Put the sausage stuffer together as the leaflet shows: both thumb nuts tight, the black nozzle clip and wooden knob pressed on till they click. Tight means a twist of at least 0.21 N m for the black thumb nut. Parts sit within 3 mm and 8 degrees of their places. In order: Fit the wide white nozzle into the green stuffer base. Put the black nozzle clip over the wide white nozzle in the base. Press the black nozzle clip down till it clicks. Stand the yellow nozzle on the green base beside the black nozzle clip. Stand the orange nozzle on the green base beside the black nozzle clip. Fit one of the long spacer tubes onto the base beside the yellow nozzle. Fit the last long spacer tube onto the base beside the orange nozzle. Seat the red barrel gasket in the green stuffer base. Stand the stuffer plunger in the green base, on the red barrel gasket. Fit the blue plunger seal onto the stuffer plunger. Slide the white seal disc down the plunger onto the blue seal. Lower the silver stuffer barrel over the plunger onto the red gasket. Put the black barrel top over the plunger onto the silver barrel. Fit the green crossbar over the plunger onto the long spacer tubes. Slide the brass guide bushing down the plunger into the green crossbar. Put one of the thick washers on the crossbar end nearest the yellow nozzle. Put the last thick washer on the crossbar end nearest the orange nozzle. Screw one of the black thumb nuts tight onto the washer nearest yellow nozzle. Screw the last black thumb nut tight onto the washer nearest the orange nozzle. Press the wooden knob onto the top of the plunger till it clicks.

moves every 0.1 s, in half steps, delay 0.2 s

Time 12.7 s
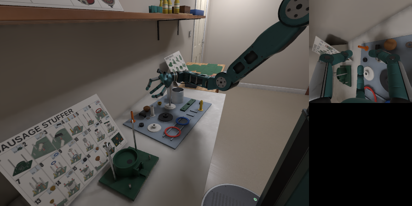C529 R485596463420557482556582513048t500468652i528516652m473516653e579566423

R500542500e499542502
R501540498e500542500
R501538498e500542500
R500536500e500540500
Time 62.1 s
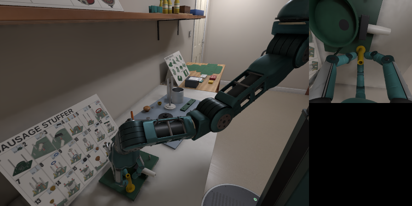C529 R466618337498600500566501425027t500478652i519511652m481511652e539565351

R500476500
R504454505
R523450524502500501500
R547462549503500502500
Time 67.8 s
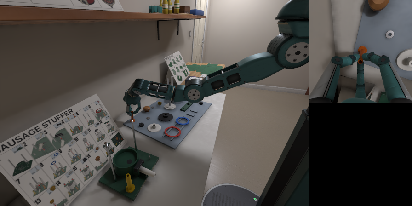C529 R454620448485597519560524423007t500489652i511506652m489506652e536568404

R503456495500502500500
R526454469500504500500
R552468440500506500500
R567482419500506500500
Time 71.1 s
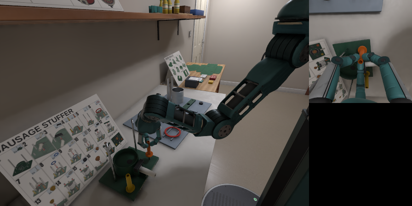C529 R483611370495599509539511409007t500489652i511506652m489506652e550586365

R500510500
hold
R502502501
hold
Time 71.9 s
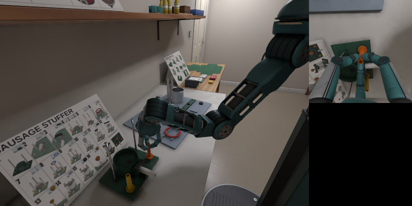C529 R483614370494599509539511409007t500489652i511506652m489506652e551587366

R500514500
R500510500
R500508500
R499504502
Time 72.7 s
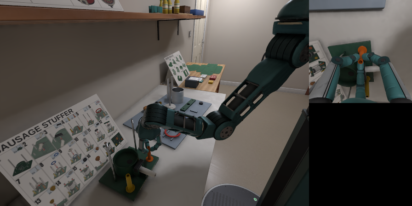C529 R483618370495599509539511409007t500489652i511506652m489506652e552588366

Rt500504498i495497497m505497497
Rt500499500i501500500m499500500
Rt500499500
Rt500498500i501501500m499501500
Rt500498500i502501500m498501500
Rt500494500i505503500m495503500
Rt500492500i506504500m494504500
Ri505503500
hold
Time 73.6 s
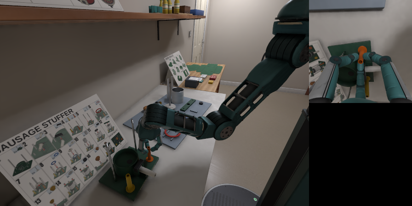C529 R483618370495599509539511409018t500483652i515509652m485509652e552588366

R500496500
R500478500
R501454506
R507440530500502500500
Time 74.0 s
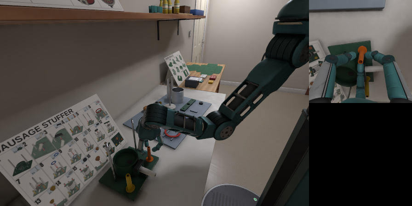C529 R483618370495599509539511409027t500478652i519511652m481511652e551587366

R513436558502504501500
R519446583503506499500
R521456598503506499500
R523464606503506499500
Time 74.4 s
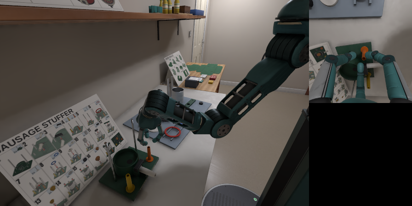C529 R485606378494599510538512408028t500478652i519511652m481511652e549586370

R525468608503506499500
R523472606503506499500
R523474606504506500500
R522474608504506500500
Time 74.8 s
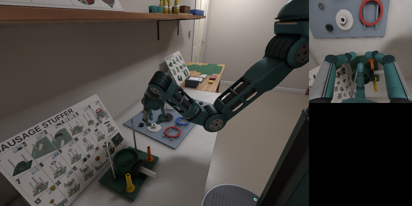C529 R490598400495599512533513407028t500478652i519511652m481511652e548587381

R524476609504508500500
R524476609503508499500
R524478609504506500500
R524478609504506500500
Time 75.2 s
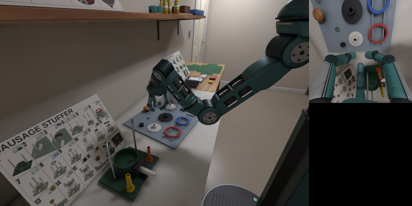C529 R494593422495599514529515405028t500478652i519511652m481511652e548585393

R525480608504506500500
R525480608503508502500
R524480609503508502500
R525482610503506499500
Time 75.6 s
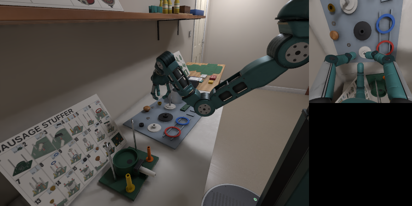C529 R499589445496599517525517405028t500478652i519511652m481511652e549583405

R525482610504506500500
R524484609504506500500
R524484609504506500500
R525486608503506502500
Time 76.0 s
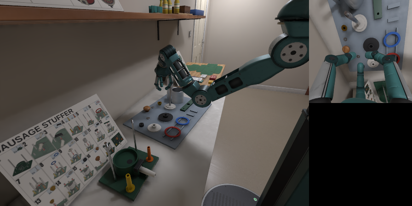C529 R505585468496598519520519404028t500478652i519511652m481511652e550578418

R525486608503508502500
R524488609503506502500
R524490612504506500500
R525494610504506500500
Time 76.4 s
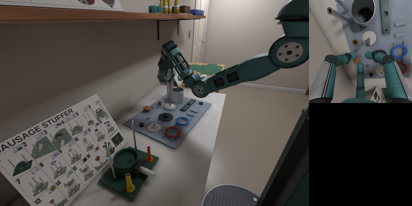C529 R510582491497598520515521403028t500478652i519511652m481511652e553570431

R525500608504506500500
R521510598503506502500
R518518584505506503500
R509526553
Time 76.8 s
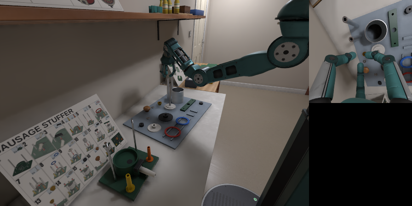C529 R515582514498598522511522403028t500478652i519511652m481511652e557560442

R503528521
R498524503
R498516499
hold
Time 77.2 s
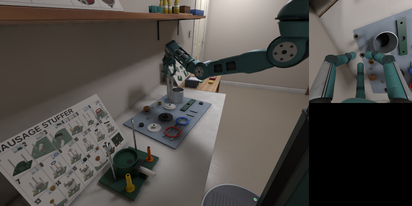C529 R517587523498597524509524403028t500478652i519511652m481511652e558558444

hold
R500500500
hold
R498504499t500499500m499501500
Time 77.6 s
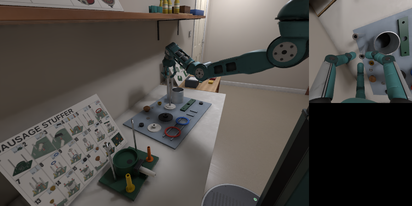C529 R517588523497597524509524403028t500478652i519511652m481511652e558559444

R498522499501502498500
R500546500
R500564500
R500568500
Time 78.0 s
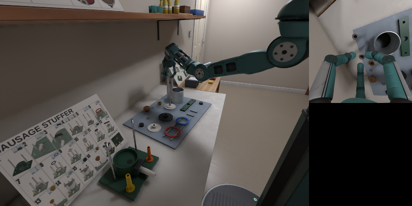C529 R517591523498597524508524403029t500477652i519511652m480511652e559560443

R500556500
R500540500
R498524499
R499516497
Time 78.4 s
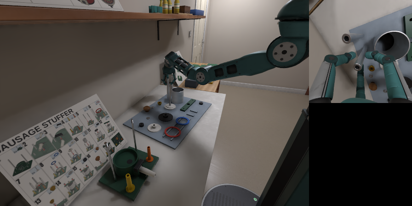C529 R517603523499597524508524403029t500477652i519511652m480512652e560564442

hold
R500502500
hold
hold
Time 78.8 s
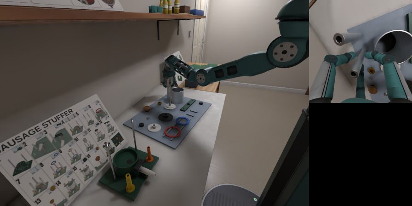C529 R516606523498597524508525403029t500477652i519511652m480512652e560565441

Rt500502500i498499500m502499500
Rt500504500i496498500m504498500
hold
Rt500504500i496498500m504497500
Rt500504500i496498500m504497500
Rt500504500i496498500m504497500
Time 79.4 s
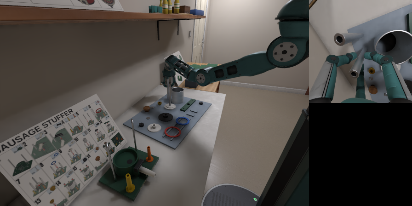C529 R516606523498597524508525403021t500481652i516509652m483510653e560565441

Rt500504500i496498500m505497500
Rt500499500i496498500m501500500
Rt500503499i496497498m505497497
Rt500507496i491495494m510494493
Rt500510495i489494493m513493492
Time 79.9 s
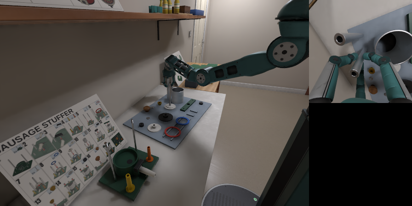C529 R516606523498597525508525403015t500483653i513507653m486508653e560565441

Rt500507497i492495495m510494495
hold
hold
hold
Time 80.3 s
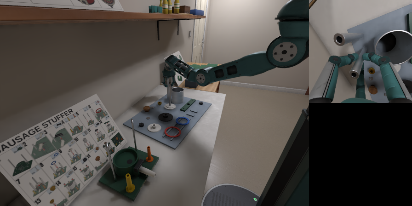C529 R516606523498597524508524403013t500485652i512507652m487508652e560565441

R500476500
R500452500
R500430500
R499426494
R489426472500492500500t500508496i490494494m512493493
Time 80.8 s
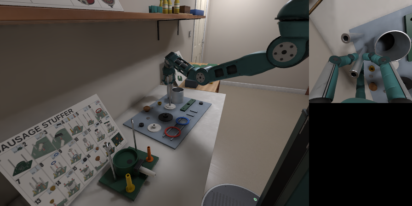C529 R516598523498597524508525403013t500485652i512507652m487508652e559563442

R480436442498484499500t500509496i489493494m513492493
R469450417498480499500t500509495i488493493m514492492
R465462405498478499500
R462470398498478499500
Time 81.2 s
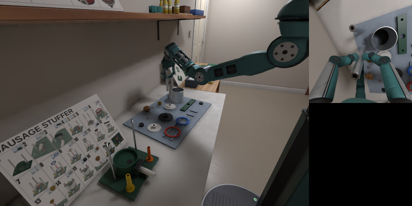C529 R513585513496597524517525405012t500486652i512507652m487508652e557564439

R462472396498480499500t500508496
R462474396498480499500
R462474396498480499500
R462476396498478499500
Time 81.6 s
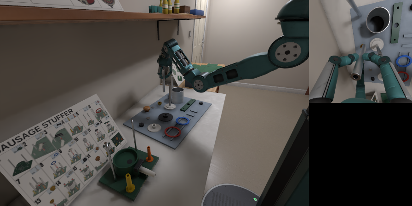C529 R505579492493597523531525408012t500486651i512507652m487508652e552570430

R462474396498478499500
R463476397498480499500
R463474397498480499500
R462474396498478499500
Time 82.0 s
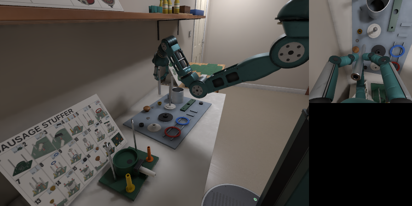C529 R497573471489597522545524414012t500486651i512507652m487508652e547572420

R461474397498478499500
R462474398498478499500
R462472398498478499500
R463472397498478499500
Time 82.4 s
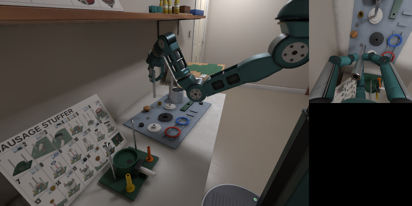C529 R489568449487597520558524422012t500486651i512507652m487508652e541571410

R463472397498478499500
R462474398498478499500
R462474398498478499500
R462474398498478499500
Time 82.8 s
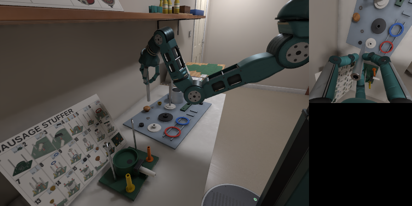C529 R481562428485597517569523432012t500486651i512507652m487508652e535567399

R462472398498478499500
R462472398499478502500
R463474397499478502500
R463474397498478499500
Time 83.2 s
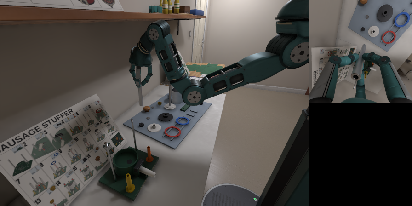C529 R473557406483598514579522443012t500486651i512507652m487508652e530562387

R462474398498478499500
R462476398499478502500
R462478398499480502500
R463478397498480499500
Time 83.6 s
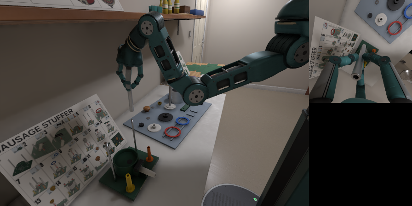C529 R465552385481598510587521457012t500486651i512507652m487508652e527555375

R463478397497480501500i488494493m514491491
R462484396499478502500i487494493
R462488398499478502500i487494494
R465498405499480502500t500508497i487494493m514492492
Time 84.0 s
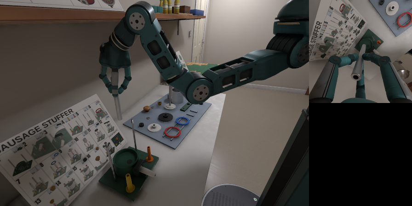C529 R457548363481598507593521470012t500486651i512507652m487508652e526546364

R471506418499482502500i487494493
R480516445499486502500i487495493
R489520472499490502500i487495493
R496520491i487495493
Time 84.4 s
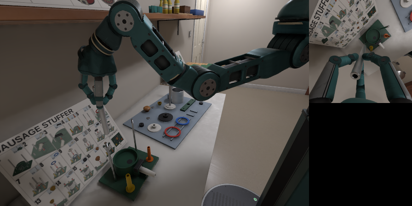C529 R451549346480598504596521482012t500486652i512507652m487508652e527540356

R498514499i487495493m514491492
Ri487495493
Ri487495493
Ri487495493
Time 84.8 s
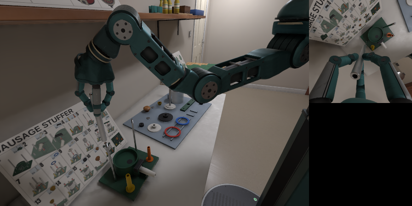C529 R450552345479598504596521484012t500486652i512507652m487508652e527542356

Ri487495493
R502500501498500499500i487495493
R501502503495500497500i487495493
R500506504493500496500i487495493
R500510504i487495493
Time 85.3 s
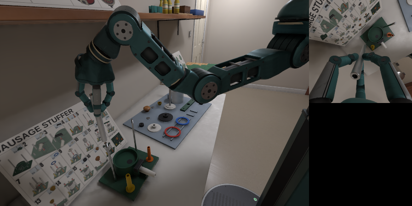C529 R450553345480598502597520484012t500486652i512507652m487508652e527542356

R502514501i487495493
R503514499i487495493m514491492
R501512498i487495493m514491492
R500506500i487495493m514491492
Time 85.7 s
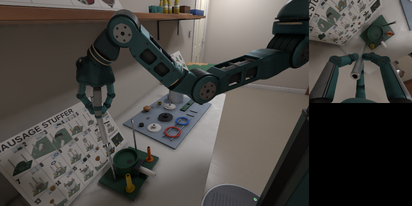C529 R451555345481598500597518483012t500486652i512507652m487508652e527544358

Ri487495493m514491492
Ri487495493m514491492
Ri487495493m514491492
R500502500i487495493m514491492
R500522500i487495493m514491492
